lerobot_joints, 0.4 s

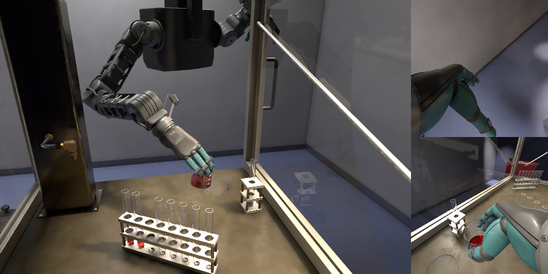R joints 22 46 -10 83 69 -57 15, 623 -386 138, 7 51 -86, 99 -12 1, 51, tips 16 14 124, 21 80 125, 3 80 125, -13 73 121. L joints 145 42 -107 131 106 -99 128, 364 148 445, 1 -12 -99, -67 -74 8, 96, tips 15 12 123, 21 -106 124, 4 -106 125, -13 -107 122. Torso joints 435. Camera 1180 -842 501, -71 60 -36, 64 77 0
{"right_j1.pos": 21.7, "right_j2.pos": 45.8, "right_j3.pos": -10.2, "right_j4.pos": 83.4, "right_j5.pos": 68.8, "right_j6.pos": -57.0, "right_j7.pos": 14.8, "right_grip.pos": 53, "right_thumb_x.pos": 16.3, "right_thumb_y.pos": 14.1, "right_thumb_z.pos": 124.5, "right_index_x.pos": 20.9, "right_index_y.pos": 80.4, "right_index_z.pos": 125.2, "right_middle_x.pos": 3.3, "right_middle_y.pos": 80.0, "right_middle_z.pos": 125.4, "right_ring_x.pos": -12.5, "right_ring_y.pos": 73.4, "right_ring_z.pos": 121.5, "left_j1.pos": 145.2, "left_j2.pos": 42.5, "left_j3.pos": -106.8, "left_j4.pos": 130.9, "left_j5.pos": 106.4, "left_j6.pos": -99.4, "left_j7.pos": 128.4, "left_grip.pos": 100, "left_thumb_x.pos": 15.0, "left_thumb_y.pos": 12.0, "left_thumb_z.pos": 123.1, "left_index_x.pos": 21.1, "left_index_y.pos": -105.6, "left_index_z.pos": 124.2, "left_middle_x.pos": 4.0, "left_middle_y.pos": -106.2, "left_middle_z.pos": 125.3, "left_ring_x.pos": -12.6, "left_ring_y.pos": -106.9, "left_ring_z.pos": 121.5, "t1.pos": 435.3}

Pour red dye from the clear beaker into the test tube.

{"right_j1.pos": 50.4, "right_j2.pos": 34.9, "right_j3.pos": -21.9, "right_j4.pos": 53.4, "right_j5.pos": 68.0, "right_j6.pos": -65.9, "right_j7.pos": -7.7, "right_grip.pos": 38, "right_thumb_x.pos": 18.3, "right_thumb_y.pos": 57.1, "right_thumb_z.pos": 110.5, "right_index_x.pos": 20.3, "right_index_y.pos": 54.3, "right_index_z.pos": 119.7, "right_middle_x.pos": 4.8, "right_middle_y.pos": 64.8, "right_middle_z.pos": 122.0, "right_ring_x.pos": -12.4, "right_ring_y.pos": 68.4, "right_ring_z.pos": 120.4, "left_j1.pos": 145.2, "left_j2.pos": 42.6, "left_j3.pos": -106.8, "left_j4.pos": 130.9, "left_j5.pos": 106.4, "left_j6.pos": -99.4, "left_j7.pos": 128.3, "left_grip.pos": 100, "left_thumb_x.pos": 15.0, "left_thumb_y.pos": 11.9, "left_thumb_z.pos": 123.1, "left_index_x.pos": 21.1, "left_index_y.pos": -105.6, "left_index_z.pos": 124.2, "left_middle_x.pos": 4.0, "left_middle_y.pos": -106.2, "left_middle_z.pos": 125.3, "left_ring_x.pos": -12.6, "left_ring_y.pos": -106.9, "left_ring_z.pos": 121.5, "t1.pos": 435.4}
